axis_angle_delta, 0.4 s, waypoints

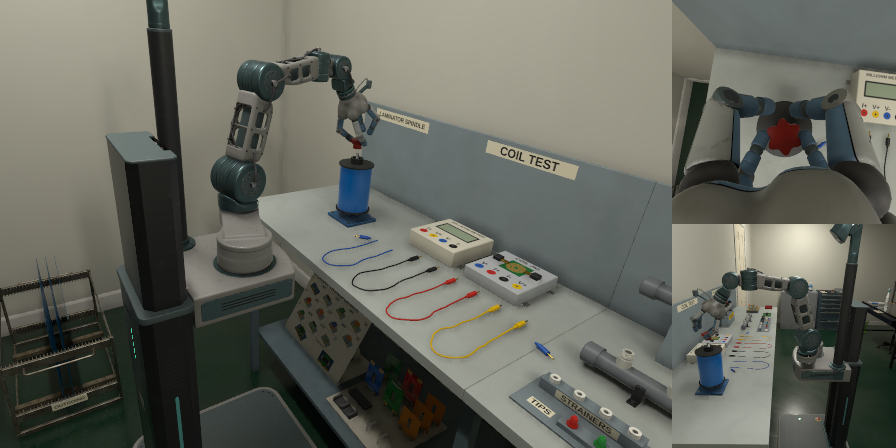R 610 261 311, 54 7 -84, -49 -78 -38, 53, tips 0 -28 153, 23 0 151, 0 44 157, -43 0 157. Base. Camera -338 -925 649, 54 74 -41, 82 -56 7

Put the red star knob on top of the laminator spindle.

position: 0.0 0.0 -0.8; rotation: 0.11 0.04 0.99 3.6; gripper: 3.8; thumb: 0.0 0.1 0.0; index: 0.0 0.0 0.0; middle: 0.0 -2.2 -0.7; ring: 2.2 0.0 -0.7
base: 0.0 0.0 0.0
